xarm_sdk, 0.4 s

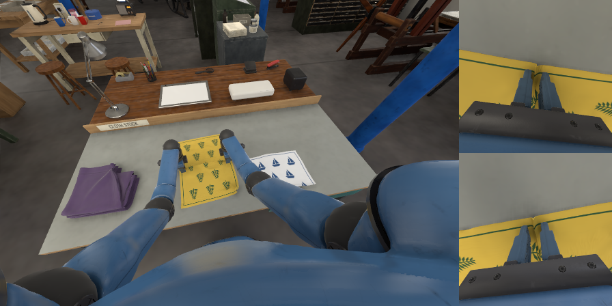R 612 -104 834, 0 -1 -100, -100 -6 0, 21. L 598 175 834, 0 0 -100, 100 6 0, 16. Base. Head -11 55. Camera 99 -14 1652, 56 -11 -82, -20 -98 0
right.set_servo_cartesian([611.8, -104.0, 833.5, -179.8, -0.4, -86.8])
right.set_gripper_position(186)
left.set_servo_cartesian([598.5, 174.6, 833.5, 179.7, -0.2, 93.3])
left.set_gripper_position(149)
base.move(0.0, 0.0, 0.0)
head.move(-11.3, 55.1)

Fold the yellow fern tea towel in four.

right.set_servo_cartesian([611.2, -103.7, 829.2, -180.3, -0.3, -86.8])
right.set_gripper_position(81)
left.set_servo_cartesian([597.8, 174.9, 829.2, 180.3, 0.2, 93.3])
left.set_gripper_position(76)
